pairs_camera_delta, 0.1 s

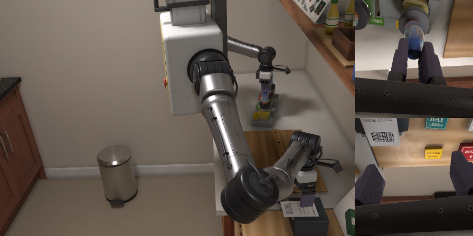R 380 228 1156, 8 87 49, 8 48 -87, 94. L 439 -146 1859, 8 87 49, -32 49 -81, 18. Base. Camera 1861, -8 -87 -49

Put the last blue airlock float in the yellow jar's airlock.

R: position x=+0 y=+0 z=+0 | L: position x=+1 y=+7 z=+4 rotation rx=+0.0 ry=+0.0 rz=-0.1 grip=-3 | base forward=+0 left=+0 turn_left=+0.0
